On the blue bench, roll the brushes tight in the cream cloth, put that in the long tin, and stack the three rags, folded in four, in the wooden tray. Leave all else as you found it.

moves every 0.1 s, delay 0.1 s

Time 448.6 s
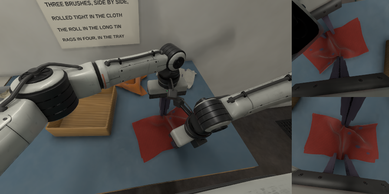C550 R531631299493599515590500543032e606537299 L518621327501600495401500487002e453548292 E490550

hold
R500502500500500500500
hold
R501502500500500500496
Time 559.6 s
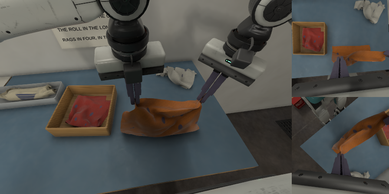C550 R546587315489599502424490565003e621526282 L492580309499600509598499518002e419523290 E490550

R503515480495500499500 L502514480494499500500
R503514480495500499500 L503514480494500499500
R503514479495500500500 L503514480495500499500
R503513479495500500500 L503513479495500499500
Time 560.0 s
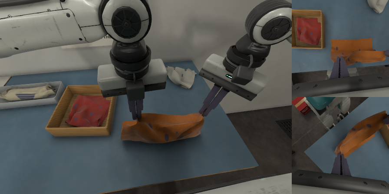C550 R547593306490599495424496565003e623528280 L493586300500600501598500518002e419527290 E490550

R503512479496500499500 L503512478495500499500
R503512478496500499500 L503512478494500499500
R503511480496500499500 L503511480494500499500
R502506488497500500500 L502507488
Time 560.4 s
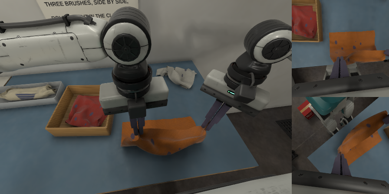C550 R548598297491599488425501566003e625530278 L494592290501600493598500518002e419532291 E490550

R500502496
hold
hold
hold
hold
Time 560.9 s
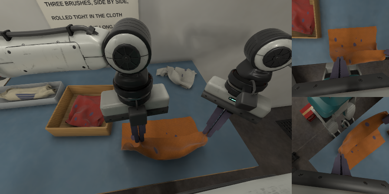C550 R548599295491599487425502566003e625531277 L495593288501600491598500518002e419532291 E490550

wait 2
R500500501 L500500501501500500500
R499503508502500499500 L498503509504500501500
R497506515503500499500 L496507517507501501500e498494499
R496508517503500499500 L496509519508501501500e497496499
R497509516503500499500 L496510518507501501500
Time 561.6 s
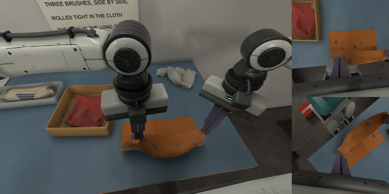C550 R548601298492599489425501566003e624531279 L494595292500600497598500517002e419531291 E490550

R497510515503500499500 L497511516506501501500
R497510514503500500500 L497512516506501501500
R498511514502500500500 L497513515505501501500
R498512513e493499508 L497514514505500500500
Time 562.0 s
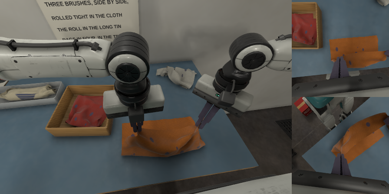C550 R546605305493599493425499566003e621532283 L492599300499600507599500516002e418532291 E490550

R497512512502500499500 L497515513504500500500
R497512512 L497515512504501501500
R498513512502500500500 L497515512504501501500
R499513511502500500500 L498515512504501500500
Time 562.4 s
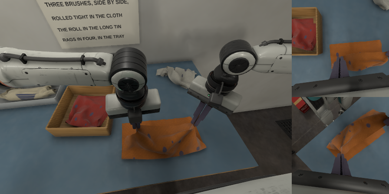C550 R545611311494600495424498565003e619532286 L491606306498599513599500515002e418535291 E490550

R498513511502500500500 L497516512503500500500
R497514510502500499500 L498516511503500501500
R498515510502500499500 L498517511503501501500
R498515510 L498518511503501500500
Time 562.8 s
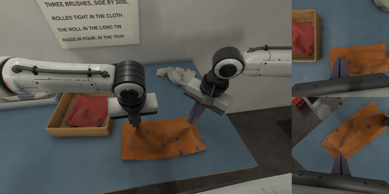C550 R544617316494600498424497565003e616534289 L490613311497598518599500514002e418539291 E490550

R498515510501500499500 L498519510503501500500
R498516509 L498520509503502501500
R499518509500500499500 L498521509502502501500e502508500
R499517508500500499500 L499520508502502501500e502508500
